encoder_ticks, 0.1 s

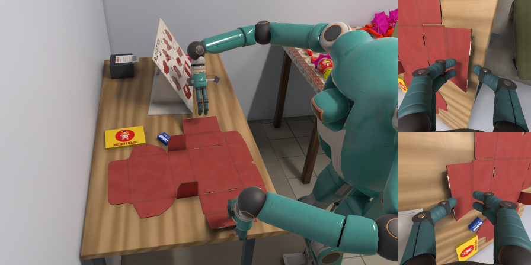R joints 59 67 -45 79 105 -79 -75, 510 -304 72, -3 47 -88, -4 88 47, 30, tips 0 -24 145, 12 23 146, -12 23 146. L joints 54 65 -46 94 97 -70 -55, 481 229 43, 2 -46 -89, -5 89 -46, 30, tips 0 24 146, 12 -23 147, -12 -23 147. Torso joints 467. Base. Camera 674 890 915, -10 -78 -62, -99 13 0
2714,2813,1531,2944,3247,1150,1193,30,0,-24,145,12,23,146,-12,23,146,2664,2788,1522,3119,3147,1255,1421,30,0,24,146,12,-23,147,-12,-23,147,467,0,0,2048

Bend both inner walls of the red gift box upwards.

2704,2801,1527,2912,3238,1152,1158,30,0,-24,145,12,23,146,-12,23,146,2663,2788,1522,3120,3146,1256,1421,31,0,24,146,12,-24,147,-12,-24,147,467,0,0,2048
